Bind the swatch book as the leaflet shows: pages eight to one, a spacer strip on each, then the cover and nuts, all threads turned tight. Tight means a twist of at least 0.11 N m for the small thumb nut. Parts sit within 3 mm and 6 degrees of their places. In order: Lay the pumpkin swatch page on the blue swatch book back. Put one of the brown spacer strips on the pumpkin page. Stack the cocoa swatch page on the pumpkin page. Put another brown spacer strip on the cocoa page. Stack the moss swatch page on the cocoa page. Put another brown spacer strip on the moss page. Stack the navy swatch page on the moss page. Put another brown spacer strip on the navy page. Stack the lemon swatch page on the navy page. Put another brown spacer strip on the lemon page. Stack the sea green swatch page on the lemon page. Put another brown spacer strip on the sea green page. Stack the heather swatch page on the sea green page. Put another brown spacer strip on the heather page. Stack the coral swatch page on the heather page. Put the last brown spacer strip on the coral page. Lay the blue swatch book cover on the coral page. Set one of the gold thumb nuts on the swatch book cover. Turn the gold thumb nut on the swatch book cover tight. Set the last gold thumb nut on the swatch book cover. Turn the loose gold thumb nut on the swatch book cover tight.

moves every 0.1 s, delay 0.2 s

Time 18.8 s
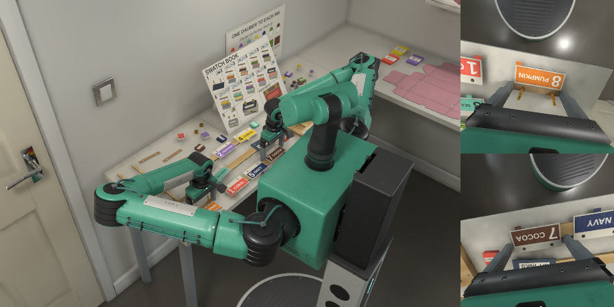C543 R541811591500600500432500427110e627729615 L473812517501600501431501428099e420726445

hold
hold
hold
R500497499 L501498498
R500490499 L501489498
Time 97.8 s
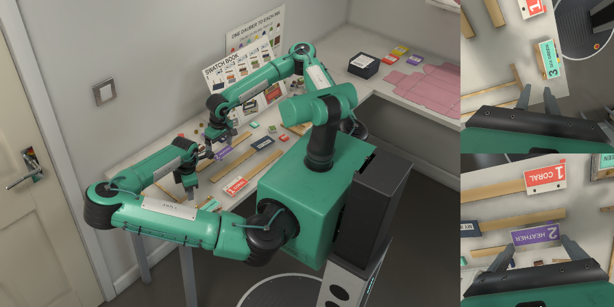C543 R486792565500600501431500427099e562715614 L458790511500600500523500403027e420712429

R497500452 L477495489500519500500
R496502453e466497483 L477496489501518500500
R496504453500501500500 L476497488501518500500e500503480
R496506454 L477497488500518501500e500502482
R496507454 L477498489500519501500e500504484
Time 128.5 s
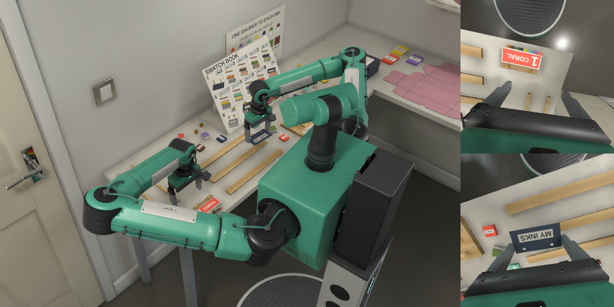C543 R521794590501600501424501435099e608721619 L452790508500600500434500425106e419713422

R477495453499498500500e451487500 L456496480500497501500
R477496453e449490497 L457499481500497501500
R477498454e447492494 L463500484500497500500
R476499454500499501500e446494491 L474500488500498500500
R477501454500498501500e446496488 L485500493500499501500
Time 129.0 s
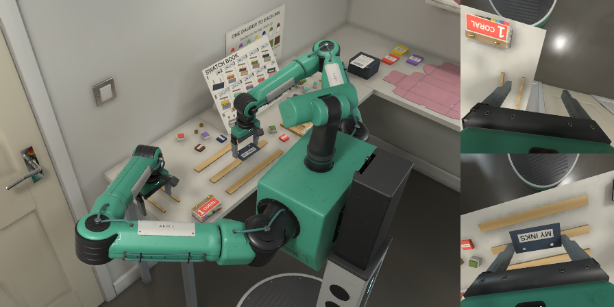C543 R508791565501600500426501433099e580714618 L429788498501600500438501421106e420716406

R477502455e446498485
R477504456499499500500e448498482 L500499499
R478506455499498500500
R478507455
R477507455500499501500
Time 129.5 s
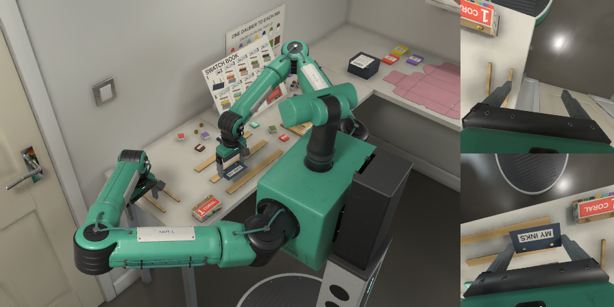C543 R496793542501600500427501431099e550713609 L424789496500600500439500421106e420717404

R478508456500499501500
R479507457499498500500e459506471
R482506463
R487504474
R493502485500500501500
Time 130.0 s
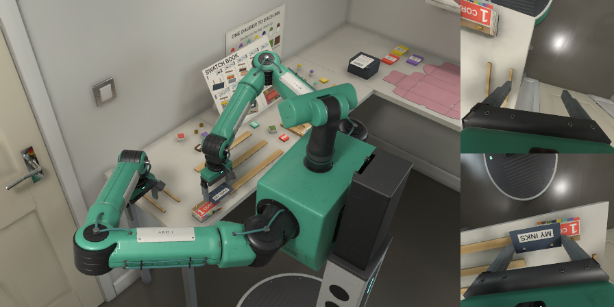C543 R483798518501600500429501429099e526716593 L424788496500600500439500421106e420717404

hold
hold
hold
R501500500
hold
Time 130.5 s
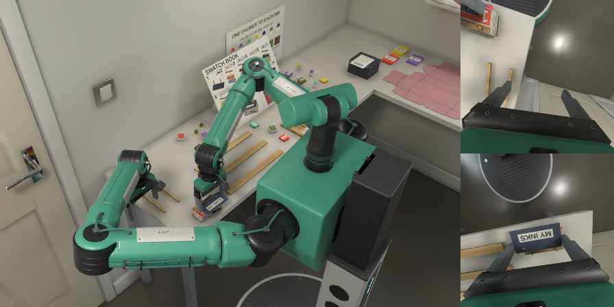C543 R480799512500600500429500429099e523716590 L425788496500600500439500421106e420717404

hold
R502500501 L502499502
hold
hold
hold
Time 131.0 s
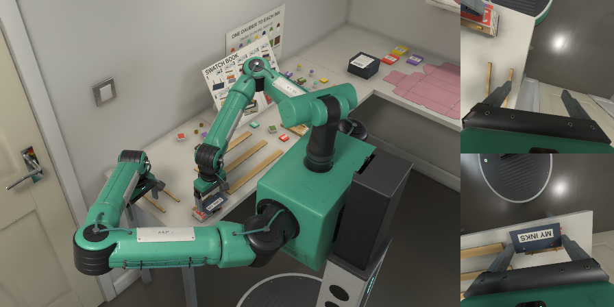C543 R480799512500600500429500429099e523717590 L425788496500600500439500421106e420717404

R494500503
R487500506500499501500
R486500506
R488501505
R494502503
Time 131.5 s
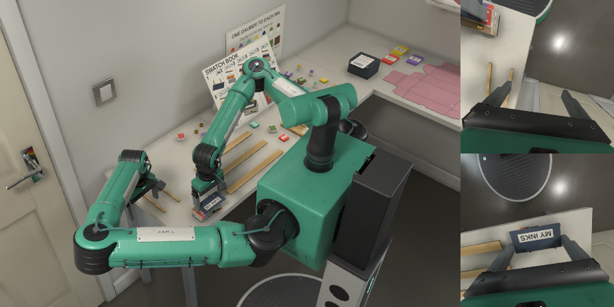C543 R477799514500600500430500429099e523718590 L425789496500600500439500421106e420717404

R499502501
R501504500
R502506500
R502507500
R501508500
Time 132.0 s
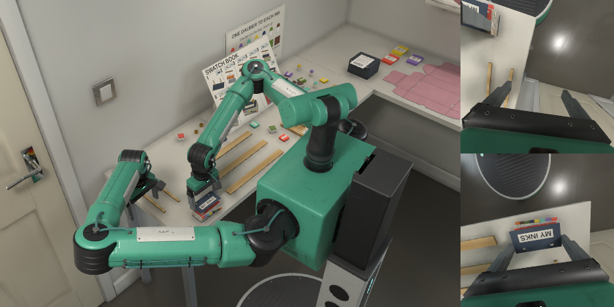C543 R474801515500600500430500429099e522719590 L425788496500600500439500421106e420717404

R501505500
hold
hold
hold
hold
hold
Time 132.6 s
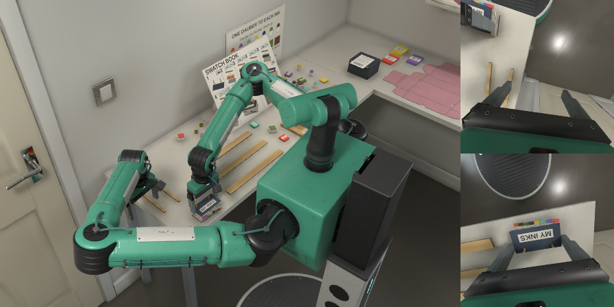C543 R474804515500600500430500429099e522721589 L425789496500600500439500421106e420717404

R501498500
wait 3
R502499500499500500507
hold
R501499501500500500500
hold
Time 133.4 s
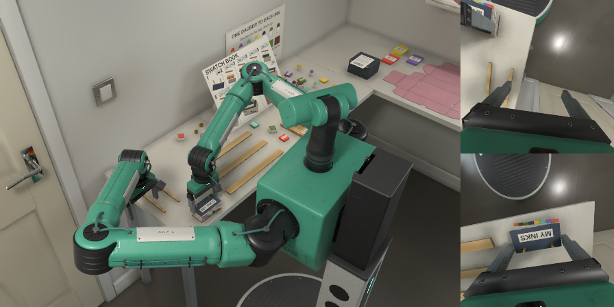C543 R474804515500600499430499429106e522721590 L425789496500600500439500421106e420717404

R501494500 L502499500500501501460
R501484500 L504499501501502502460
R500479509500500500460 L506498501503504503460
R498480526500500500460 L508498501504506504460
R497483541500500500460e525491521 L509499502504507505460
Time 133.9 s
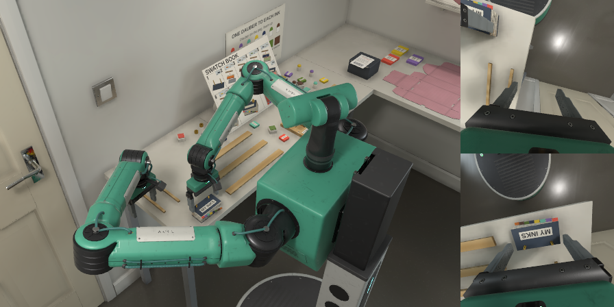C543 R474798516500600500430500429106e524718591 L426788497498600502436500423056e420717403

R495489551500500500460e529493523 L510499503504508505472
R494493554500500500470e528501522 L511499503505508505500
R494494555e528503521 L511499503506509506500
R495494554 L511499503507509506500
R495495555501499500500 L512499502507509505500
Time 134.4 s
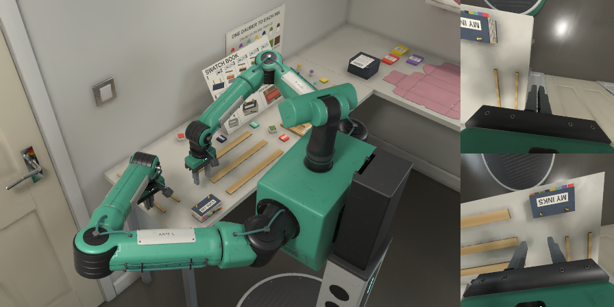C543 R471793540500600499430499429036e539716603 L430788498490599511426500432003e421717400

R495497554 L512499502506509505500
R494499555 L512500503507510505500
R494501555 L513500503507510504500e502501494
R494503554 L513500503507509504500e501502492
R494504554 L512500503507509504500
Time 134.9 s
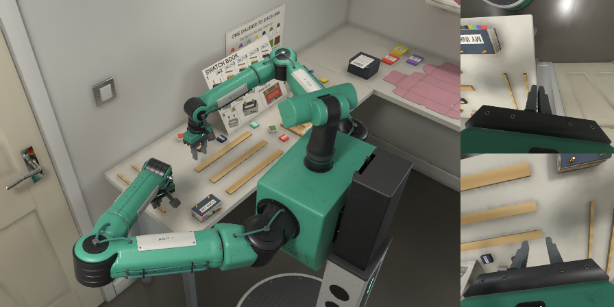C543 R467791571500600499431500428036e551719610 L436789499484595526415500447003e422718396

R495506554 L512500502507509504500
R494508554 L513500503508509504500
R494508554501499501500e500509501 L513500503508509503500
R495509552e495507499 L512500502508509503500
R495508551e492509498 L512500502508509503500
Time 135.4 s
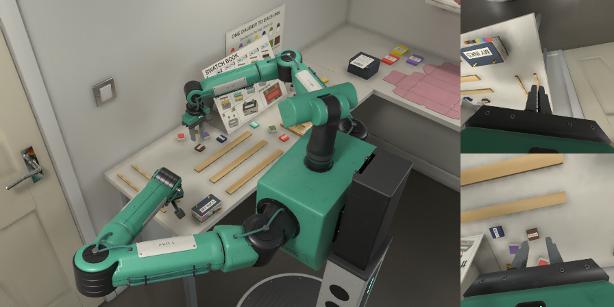C543 R463795604500600499431500427036e555723613 L443789501483588544407500464003e423722390

R495507544e491513498 L513500502508509502500
R496505533e491510497 L513500503508510502500
R499503518 L513501503508510502500
R500500506 L513501502509509501500
L513500502509509501500
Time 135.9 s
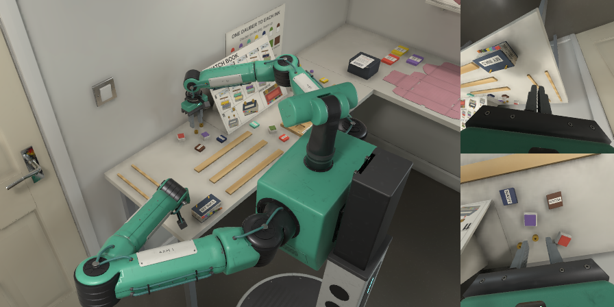C543 R461799625500600500431500427036e552727612 L450790503489580559402500482003e425727384

R501499499 L514501502508509501500
L514501502508509501500
L513501502508509501500
L512501501508508500500
L511501501507507500500
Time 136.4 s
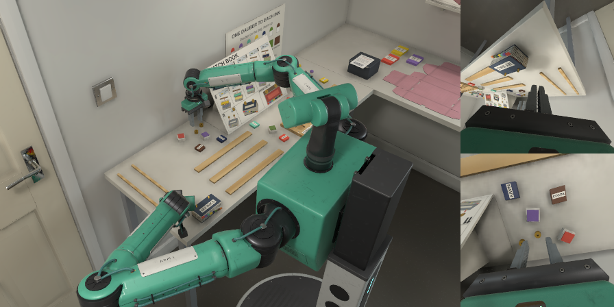C543 R461799625500600500431500427036e552727612 L456790504498570571400500498003e427732379

L509500501506506500500
L508500501504505500500
L506500501503503499500
hold
hold
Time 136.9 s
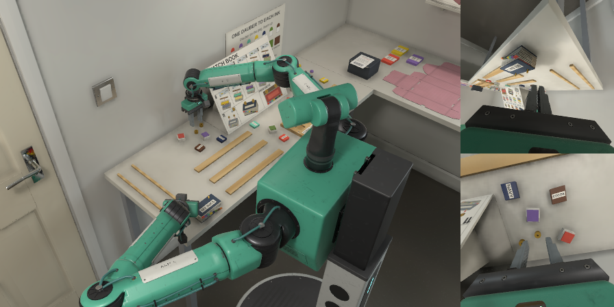C543 R461799625500600500431500427036e552727612 L461791505507562578400500509003e428735376

hold
hold
hold
R500499499
hold
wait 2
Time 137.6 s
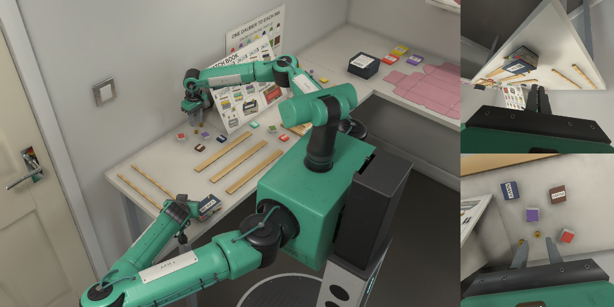C543 R460799625500600500431500427036e552727612 L461791505508561579400501510003e428735376

R501508500
R501517501
R501521501500500499500
R500521500
R501519499
R502516500
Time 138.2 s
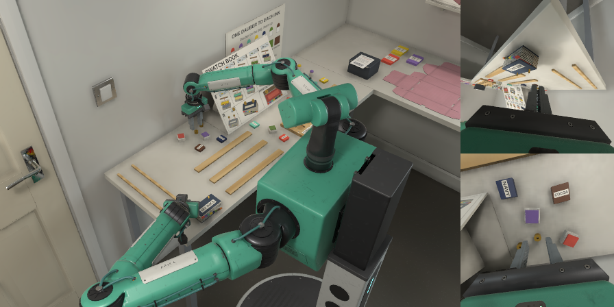C543 R460806625501600500431500427036e550732611 L461791505508561578400501510003e428735376

R501508500
hold
hold
hold
R501499500500500500475
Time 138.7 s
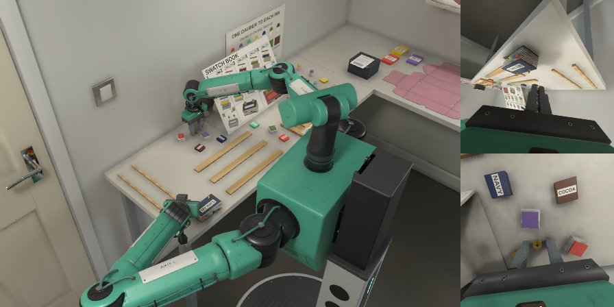C543 R460812625501600500431501427036e549734611 L461791505508561579400501510003e428735376

hold
hold
hold
R501494500
R501484500500500501492
R501472499500496501500
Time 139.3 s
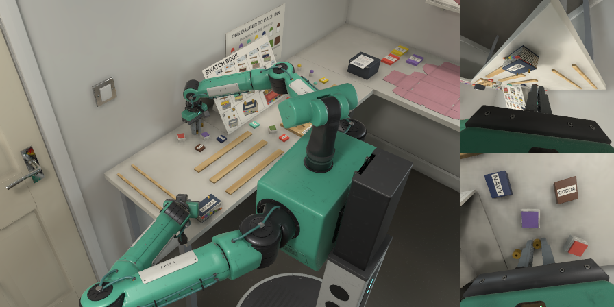C543 R460812625501600500431501427017e549734611 L461791505508561578400501510003e428735376

R501463496500489500500
R501463486500485500500
R502474469500483500500
R502485457499482500500
R502490453499481500500e497491498
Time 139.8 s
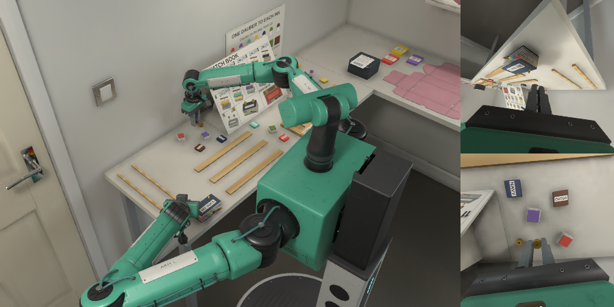C543 R460796619500600500448500415017e553726612 L461791505508561579400501510003e428735376

R502492452500481500500
R503493452500482500500
R503495452499482500500
R502497451499481500500
R502498452499482500500
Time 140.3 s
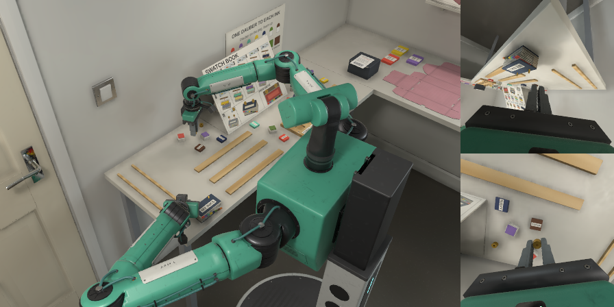C543 R461792592500600500481500402017e552722611 L461791505508561579400501510003e428735376

R502499451499482500500
R503502452500482500500e481499490
R503504452500482500500e481497489
R502505452499482500500
R503507453499482500500
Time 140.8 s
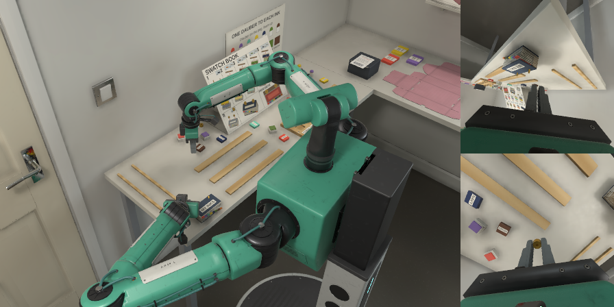C543 R462792568500600500513500401017e544721607 L461791505508561579400501510003e428735376

R503507454500482500500 L501499500
R503507455500482500500
R502506460499485500500
R502504471499489500500
R502502484500493501500
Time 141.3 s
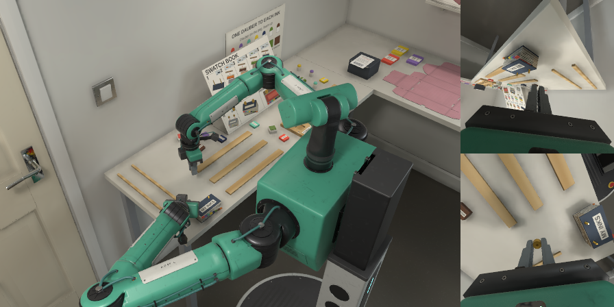C543 R463797543501600500545500411017e532723599 L461791505508561579400501510003e428735376

R502500494
hold
R501499500
hold
B496500500
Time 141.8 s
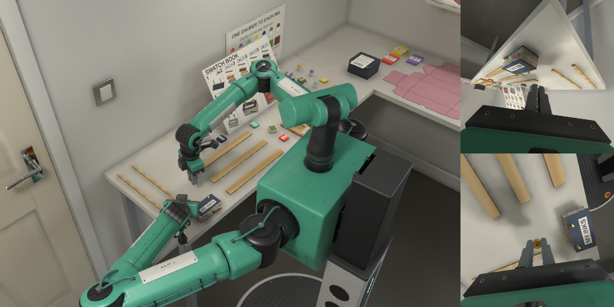C543 R463798536500600500553500415017e530723598 L461791505508561579400501510003e428735376

B484500500
R503498500500500500500 B471500500
L505497497500500501500 B467500500
B474500500
B488500500
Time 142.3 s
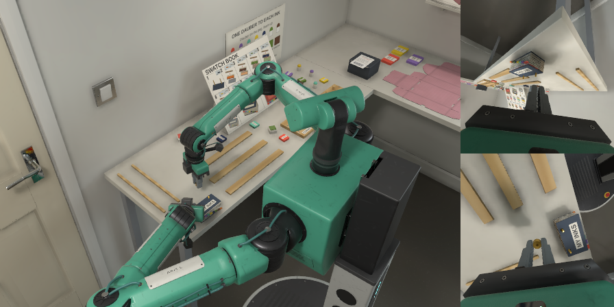C543 R473797529500600501553501415017e538723591 L471791497508561579400500510003e437735369

hold
L497502504
R501499500
hold
hold
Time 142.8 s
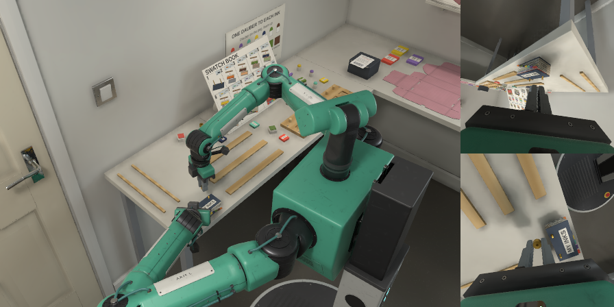C543 R473798529500600500553500415017e540724590 L471792497508562578400500510003e438734368

hold
hold
hold
hold
R505499496 L502502503
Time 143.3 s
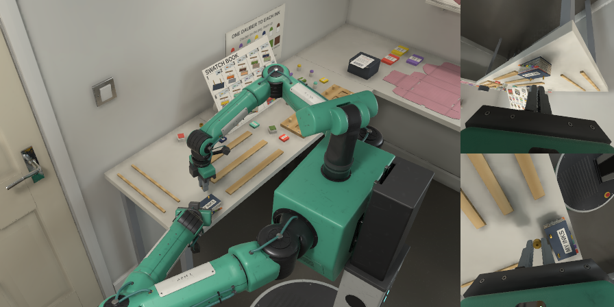C543 R473798528500600500553500415017e540724589 L471791497508562578400500510003e439734368

R508500492 L503505506
R509501489 L503506509
R509501488 L503507509
R509500489 L503509511
R507500493 L503510512
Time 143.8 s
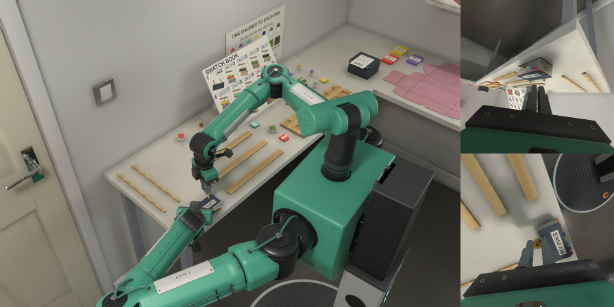C543 R476798524500600500553500415017e540724589 L472794500508562578400500510003e437737372

R504501497 L503510511
R502503499 L503509509
R501503499 L503507507
R501502500 L502506505
R502503500 L501505503
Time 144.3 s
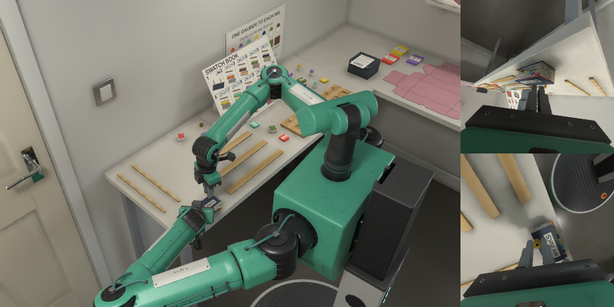C543 R478800522500600500553500415017e539724588 L473800506508562578400501510003e434742379

R502504500 L501504502
R501504500 L502505501
R501505500 L502505500
hold
hold
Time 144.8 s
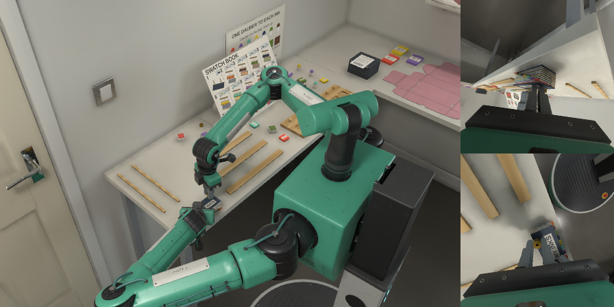C543 R478801522500600500553500415017e539725588 L473802506508561579400500510003e434744381

hold
R501500500
R501496500
hold
R500497500
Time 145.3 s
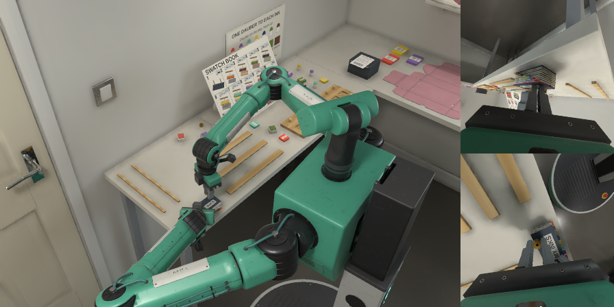C543 R478800522500600500553500415017e539725588 L473802506508561579400500510003e434744380

hold
R501499500
R501500500
R501502500
R501503500
R501503500
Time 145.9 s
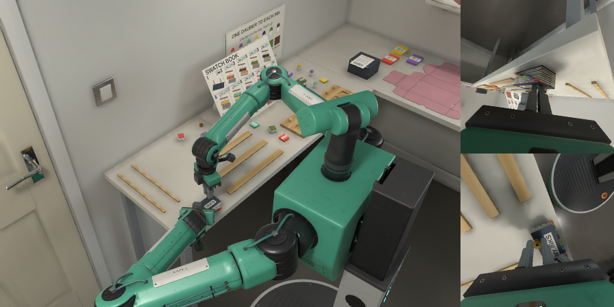C543 R478801522500600500553500415017e539725588 L473802506508561579400500510003e434744380

R501503500
R501503500
hold
hold
hold
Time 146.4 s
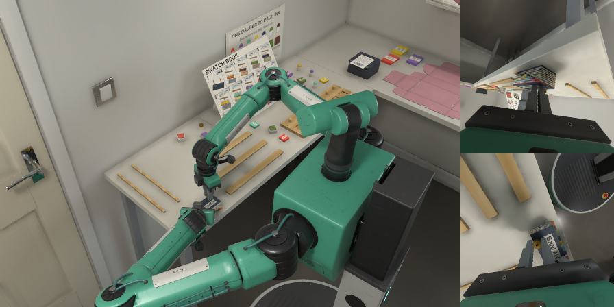C543 R477803522500600500553500415017e539726588 L473802506508561579400500510003e434744380

R501499500500523501500
R501499500500546500500e500498500
R501499500500553500500
R502499500500554500500
R502499500500553500500e500495499
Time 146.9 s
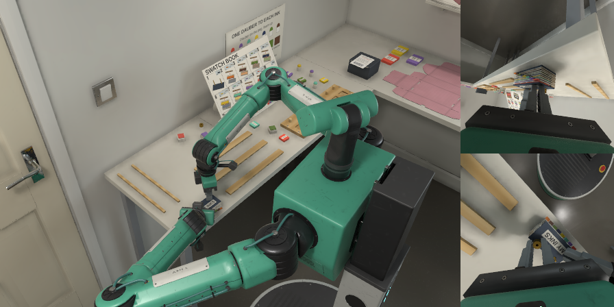C543 R477803522500600500501500400017e539725588 L473802506508561579400500510003e434744380

R501500500500554500500
R501500500500554499500
R501500500500554499500
R501500500500554500500
R501500500500554500500e499494498
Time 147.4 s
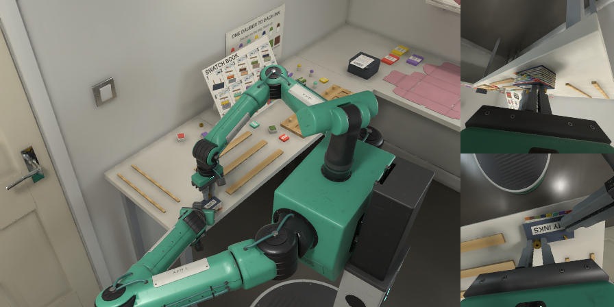C543 R478803522500600500415500447017e538724588 L473802506508561579400500510003e434744380

R501500500500553500500
R501500500501554500500
R501500500500554499500
R501500500500554500500
R501500500500554500500
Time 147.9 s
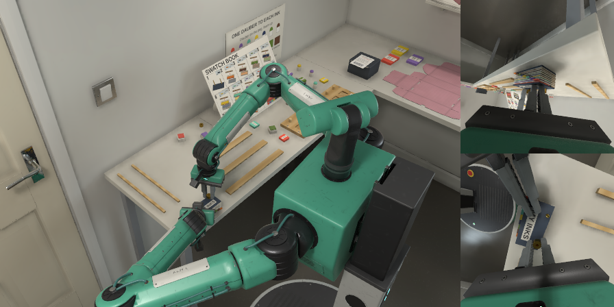C543 R478803522500600500411500545017e538721587 L473802506508561579400500510003e434744380

R500500500500554500500e498495497
R500500500500554499500
R500500500500554499500
R500500500500553500500
R501500500501554500500e498493497
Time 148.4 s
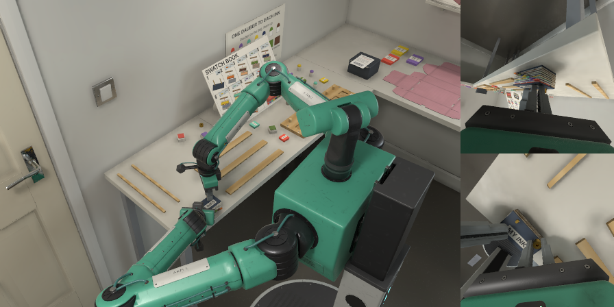C543 R478803522500600500503500600017e538719586 L473802506508561579400500510003e434744380

R501500500501554500500
R501500500500554500500
R501500500500554500500
R501500500500555499500e498492496
R501500501500554499500
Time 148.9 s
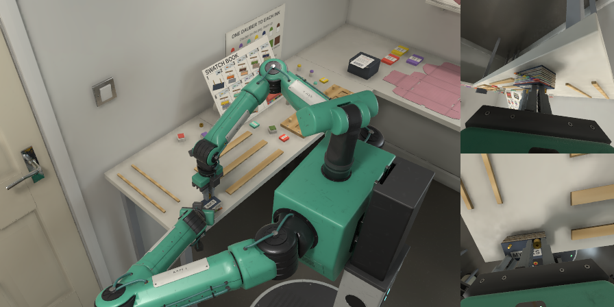C543 R478803522500600500587501549017e537715585 L473802506508561579400500510003e434744380

R501500501501554499500
R501500501501554499500
R501500501500550500500
R501500501500531500500
R501500501500511500500
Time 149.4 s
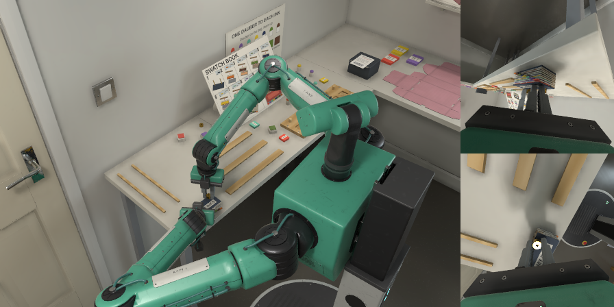C543 R478803522500600500592500462017e537711583 L473802506508561579400500510003e434744380

hold
hold
R501500501500500500510
R501500501500500500508
hold
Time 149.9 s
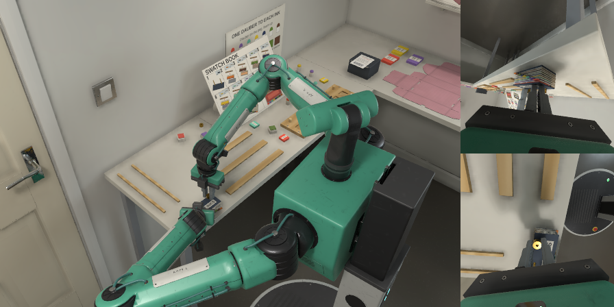C543 R478803522500600500588500452026e537711583 L473802506508561579400500510003e434744380

hold
R502499499500496500500
R501499499500477500500
R501499500500456500500
R501499501500447501500e500507502
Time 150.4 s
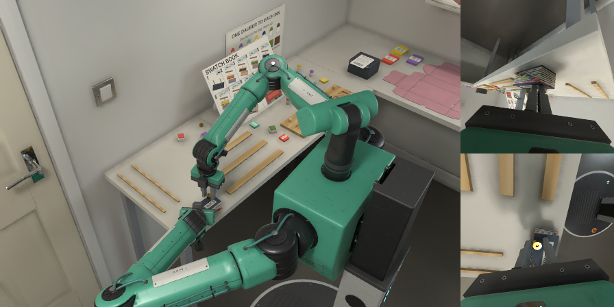C543 R478803522500600500594500467025e537712583 L473802506508561579400500510003e434744380

R501499501500446501500
R501499500500446501500
R501499500500445500500
R501499500500445500500
R501499500499445501500e501506502
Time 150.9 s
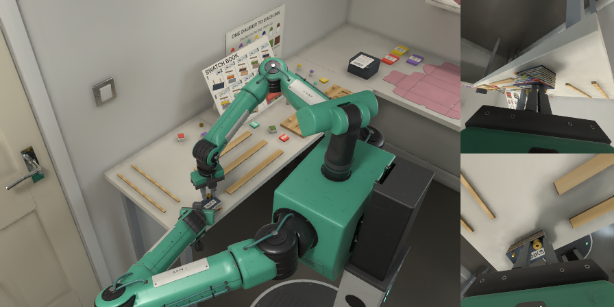C543 R478803522500600500577500563025e537716585 L473802506508561579400500510003e434744380

R501499500499445501500
R502499500500445500500
R502499500500445500500
R501499500500446501500
R501499500499445501500e500505501
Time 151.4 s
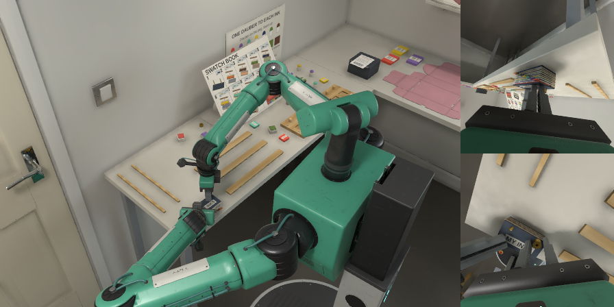C543 R478803522500600500474500596025e538719586 L473802506508561579400500510003e434744380

R501499500499445500500
R501500501500446500500
R501500501500446501500
R501499500499446501500e500503500
R501499500500446500500
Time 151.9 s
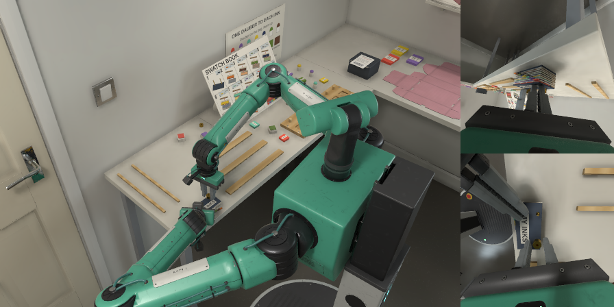C543 R478803522500600500407500536025e538722587 L473802506508561579400500510003e434744380

R501498500500445500500
R501499500499445501500
R501499500499445501500
R501499500500445500500e499503500
R501499500500445500500
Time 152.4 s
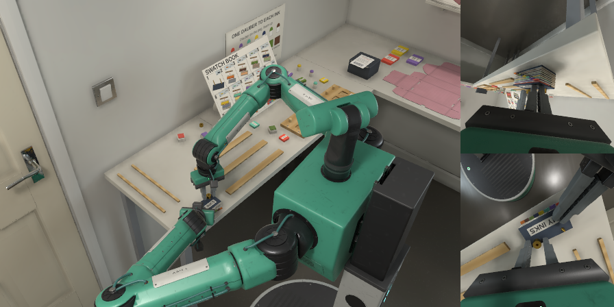C543 R478802522500600500429500429025e539724588 L473802506508561579400500510003e434744380

R501500500500445501500
R501500500500446501500
R501499500500446500500e499500499
R501499500500445500500
R501499500500449501500
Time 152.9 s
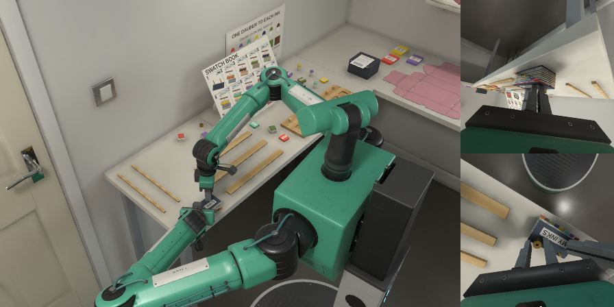C543 R477802522500600500515500401025e539725588 L473802507508561579400500510003e434744380

R502499501500468500500
R502499501500489500500
hold
hold
R501499500500500500486
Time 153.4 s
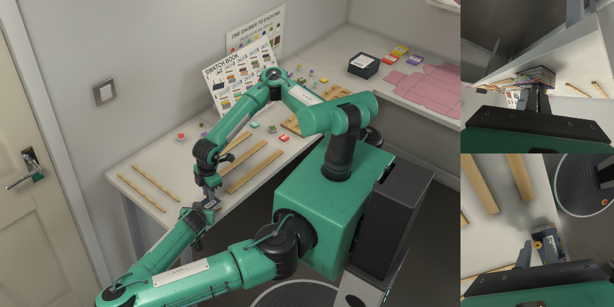C543 R478802522500600500560500420025e539726588 L473802506508561579400500510003e434744380

hold
hold
hold
R501499500500513500494
R501500500500535500500
R501500500500550500500e499498499
